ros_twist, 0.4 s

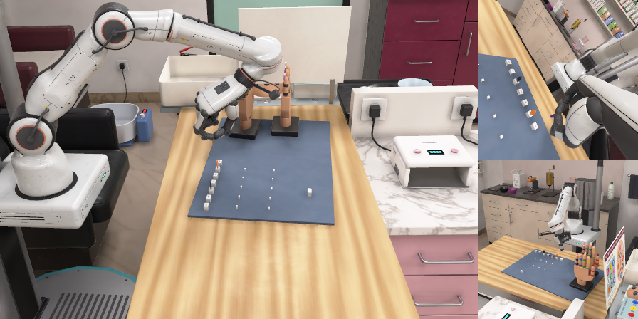R 522 144 99, -19 15 -97, -88 -47 10, 0, tips 25 55 154, 27 74 157, 10 64 89, -14 61 79, -31 59 72. Base. Camera 724 -1218 823, -8 86 -50, 100 8 -2

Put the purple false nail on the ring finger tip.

twist: {linear: {x: -0.021, y: 0.020, z: 0.064}, angular: {x: 0.00, y: 0.00, z: 1.36}}
gripper: {position: 0.000}
thumb: {thumb_x: 0.000, thumb_y: 0.000, thumb_z: 0.000}
index: {index_x: 0.000, index_y: 0.000, index_z: 0.000}
middle: {middle_x: 0.000, middle_y: 0.000, middle_z: 0.000}
ring: {ring_x: 0.000, ring_y: 0.000, ring_z: 0.000}
little: {little_x: 0.000, little_y: 0.000, little_z: 0.000}
cmd_vel: {linear: {x: 0.000, y: 0.000}, angular: {z: 0.000}}
